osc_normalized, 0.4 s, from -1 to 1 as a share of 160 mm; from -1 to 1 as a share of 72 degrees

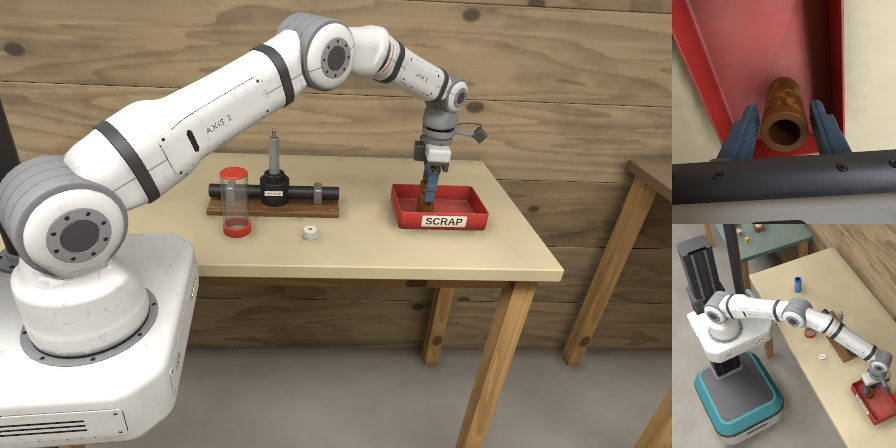R 652 423 68, -1 0 -100, -17 -99 0, 47. Base. Camera 302 -510 552, 13 85 -52, 99 -12 5

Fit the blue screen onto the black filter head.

[0.001, 0.000, 0.023, 0.000, 0.000, 0.000, 0.09, 0.000, 0.000, 0.000]
